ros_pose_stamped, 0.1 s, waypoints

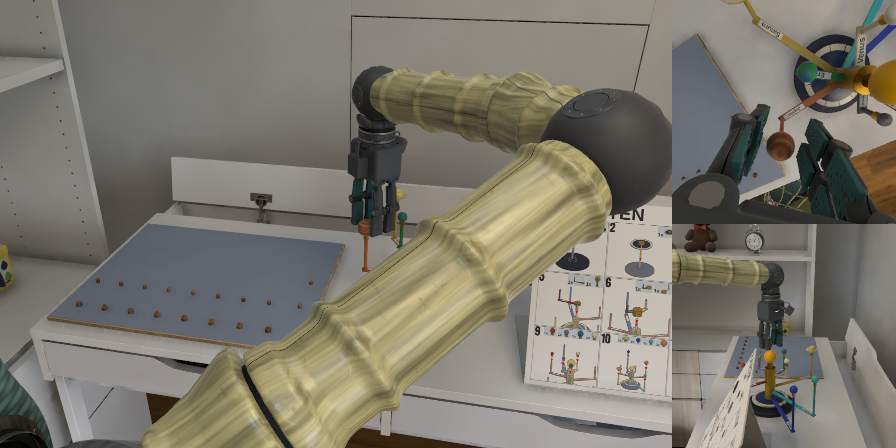R 766 -383 182, 0 1 -100, -77 -64 -1, 43. Camera -195 -419 669, 88 10 -46, 11 -99 0
pose: {position: {x: 0.7656, y: -0.3828, z: 0.1823}, orientation: {x: -0.905, y: 0.426, z: 0.004, w: 0.005}}
gripper: {position: 0.0432}

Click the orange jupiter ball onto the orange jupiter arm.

pose: {position: {x: 0.7503, y: -0.3827, z: 0.2342}, orientation: {x: -0.905, y: 0.426, z: -0.001, w: -0.002}}
